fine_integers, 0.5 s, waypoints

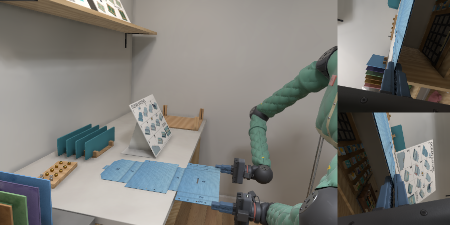R 549 -130 1, 100 -1 0, 0 0 100, 5. L 550 203 1, 100 0 0, 0 0 -100, 1. Base. Camera 565 1051 517, 19 -96 -22, -98 -21 5
54883,-12965,71,12156,12029,12076,494,55041,20315,124,-12074,12145,-12102,148,0,0,0

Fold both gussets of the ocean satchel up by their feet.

55003,-12931,648,11462,12498,11341,0,55045,20261,583,-11340,12556,-11407,0,15,5,0
